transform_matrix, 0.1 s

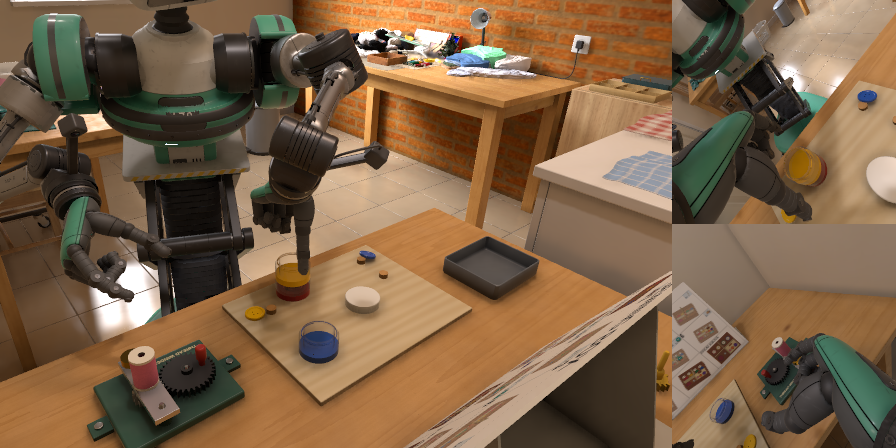R 608 -77 113, 43 80 -42, 83 -53 -16, 47, tips 15 5 124, 15 89 125, 6 44 74, -10 40 66, -22 39 60. L 560 131 93, -1 0 -100, 100 4 -1, 72, tips 15 12 123, 16 -106 124, 5 -45 76, -10 -40 66, -22 -39 59. Base. Camera 1195 -14 478, -84 28 -47, 30 95 4
right matrix: 0.355 0.830 0.429 0.608 0.280 -0.533 0.799 -0.077 0.892 -0.164 -0.422 0.113; gripper: 0.047; thumb: 0.015 0.005 0.124; index: 0.015 0.089 0.125; middle: 0.006 0.044 0.074; ring: -0.010 0.040 0.066; little: -0.022 0.039 0.060
left matrix: -0.035 0.999 -0.014 0.560 0.999 0.035 -0.004 0.131 -0.004 -0.014 -1.000 0.093; gripper: 0.072; thumb: 0.015 0.012 0.123; index: 0.016 -0.106 0.124; middle: 0.005 -0.045 0.076; ring: -0.010 -0.040 0.066; little: -0.022 -0.039 0.059
base: 0.000 0.000 0.000

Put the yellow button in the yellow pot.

right matrix: 0.355 0.830 0.429 0.608 0.280 -0.533 0.799 -0.077 0.892 -0.164 -0.422 0.112; middle: 0.006 0.043 0.075; ring: -0.010 0.040 0.067; little: -0.020 0.039 0.060
left matrix: -0.079 0.997 -0.014 0.560 0.997 0.079 -0.005 0.131 -0.004 -0.015 -1.000 0.095; gripper: 0.067; thumb: 0.015 0.007 0.124; index: 0.016 -0.101 0.125; middle: 0.006 -0.044 0.075; little: -0.021 -0.039 0.059
